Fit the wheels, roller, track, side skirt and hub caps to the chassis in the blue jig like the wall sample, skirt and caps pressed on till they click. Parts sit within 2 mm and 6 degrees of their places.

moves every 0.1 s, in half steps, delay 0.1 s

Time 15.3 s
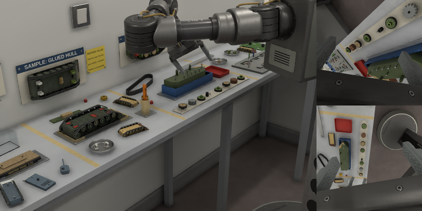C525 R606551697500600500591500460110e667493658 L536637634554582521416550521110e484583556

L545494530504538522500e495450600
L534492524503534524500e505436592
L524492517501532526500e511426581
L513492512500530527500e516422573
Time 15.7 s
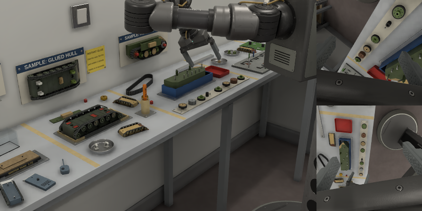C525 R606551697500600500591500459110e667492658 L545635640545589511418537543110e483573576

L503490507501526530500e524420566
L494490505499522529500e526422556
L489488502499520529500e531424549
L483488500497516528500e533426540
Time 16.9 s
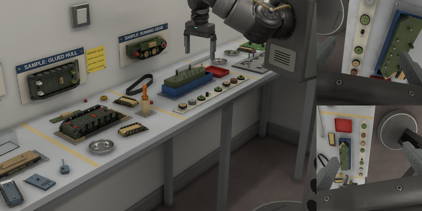C525 R606551697500600500591500459110e667492658 L538629640501600500426501567110e498536598

hold
hold
hold
L504524498500500500460
L506550495500500500460
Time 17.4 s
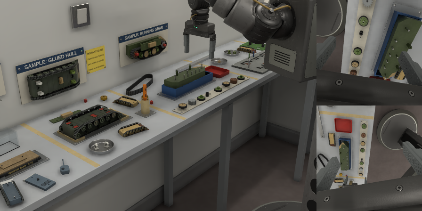C525 R606551697500600500591500459110e667492658 L537629640500600500426500568110e499536599

L507578490500500500460
L507598490500500500460
L508610489500500500460e488576551
L511612488500500500460e493582551
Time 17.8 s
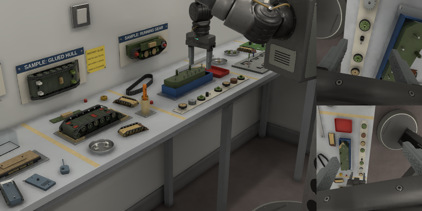C525 R606551697500600500591500459110e667492658 L538645639500600500426500568058e496548607

L511608488500500500472e488596541
L510600490e484606526
L506578492
L501554496
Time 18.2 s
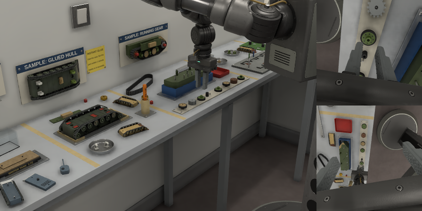C525 R606551697500600500591500459110e667492658 L540664637500600499427501568023e494563613

L500526500
hold
hold
hold
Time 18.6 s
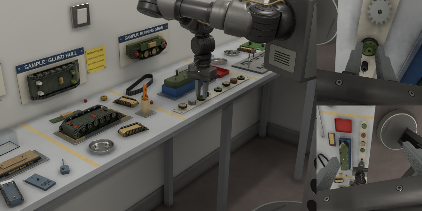C525 R606551697500600500591500460110e667493658 L540671636500600500426500568023e494570614

hold
L500500500500500500485
hold
hold
L501500498
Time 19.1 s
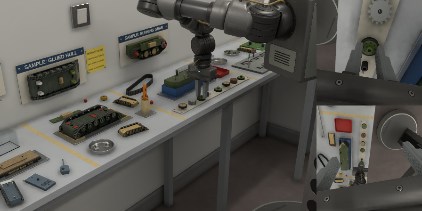C525 R606551697500600500591500460110e667493658 L540671636500600500426500568021e494570614

hold
hold
L500490500500500500497
L500474500500500500497
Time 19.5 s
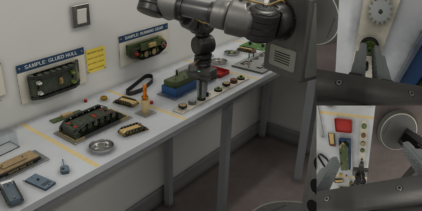C525 R606551697500600500591500459110e667493658 L540671636500600500427500568011e494570614

L495456507
L486444520
L474436536
L462432549
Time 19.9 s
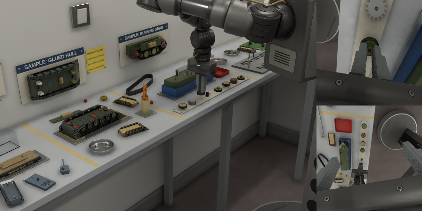C525 R606551697500600500591500459110e667493658 L539664638500600500427500568011e494564612

L455434559e508450486
L451438566e509454491
L453452562e510468500
L459470554e510484507
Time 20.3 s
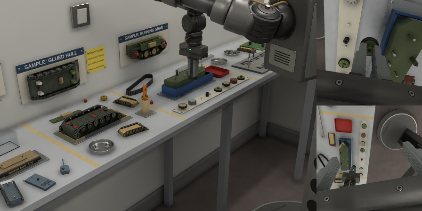C525 R606551697500600500591500459110e667492658 L531651649500600500427500568011e495554608

L470492538
L482514522
L491520509
L498514503
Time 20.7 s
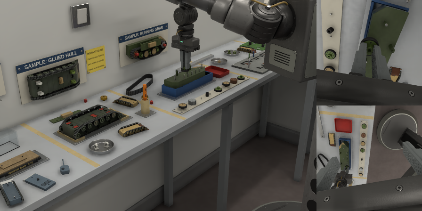C525 R606551697500600500591500459110e667492658 L524649657500600499427501568011e496554610

hold
hold
hold
hold
L500504500
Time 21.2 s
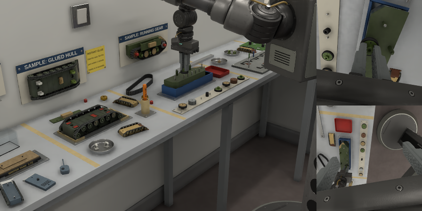C525 R606551697500600500591500459110e667492658 L524650657500600500427500568011e496554611

L500510500
L500516500
L500518500
L500524500
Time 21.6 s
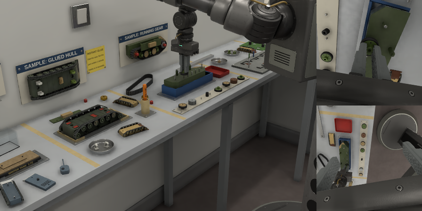C525 R606551697500600500591500459110e667492658 L524652658500600500426500568011e495555611

L501526498
L501520498
hold
L500500500
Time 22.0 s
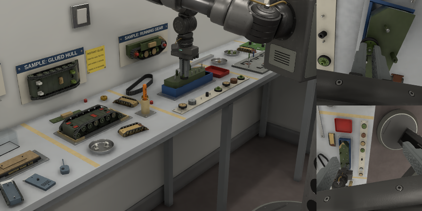C525 R606551697500600500591500459110e667492658 L524656657500600500427500568011e495558612

hold
hold
L500500500500500500535
hold
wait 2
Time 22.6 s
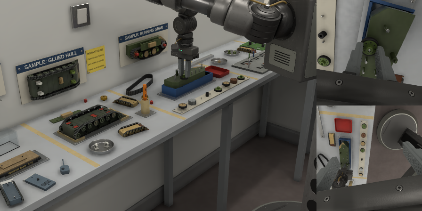C525 R606551697500600500591500459110e667492658 L524656657500600500427500568029e495559612

hold
hold
L501488498
L501470496
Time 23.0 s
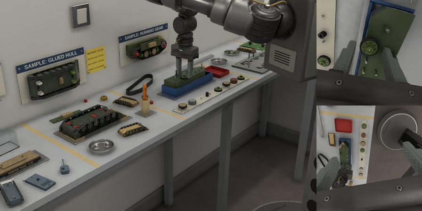C525 R606551697500600500591500459110e667492658 L524656657500600500427500568046e495559612

L504464481
L509476457e492480467
L514494429e484490454
L517512404e476504444
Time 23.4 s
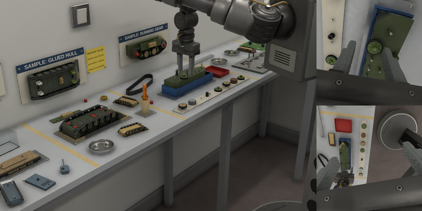C525 R606551697500600500591500460110e667493658 L526651650500600500427500568046e493554606

L518532395
L519554398
L518568417
L514572439
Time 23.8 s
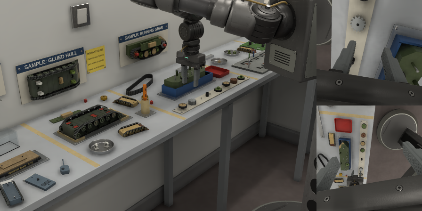C525 R606551696500600500591500459110e667492658 L529658632500600500426500568046e489559598

L508568461e487566491
L503558482e491562496
L499538494
L500518500
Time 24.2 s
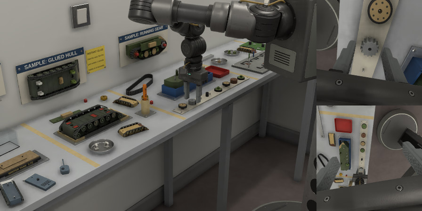C525 R606551697500600500591500459110e667493658 L530671625500600500426500568046e486572595

hold
hold
hold
L500498500500500500481
hold
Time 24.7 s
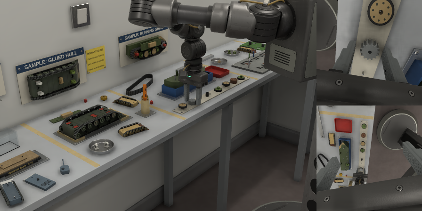C525 R606551697500600500591500459110e667492658 L530672625500600500426500568046e486574596

hold
hold
hold
hold
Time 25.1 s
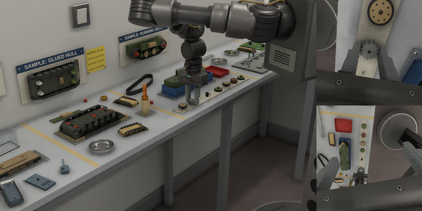C525 R606551697500600500591500459110e667492658 L530672625500600500426500568031e486574596

L500496500500500500495
L500480500
L503460507
L509446529
L515442555
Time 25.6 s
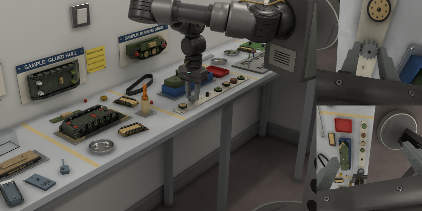C525 R606551696500600500591500459110e667492658 L531666627500600500426500568030e487569596

L521444581
L525446599
L526450607
L526454607e547456575
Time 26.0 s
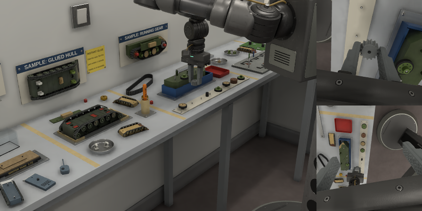C525 R606551697500600500591500459110e667492658 L535656643500600499427500568030e491562606

L528462609
L528468611
L529474614
L529476614
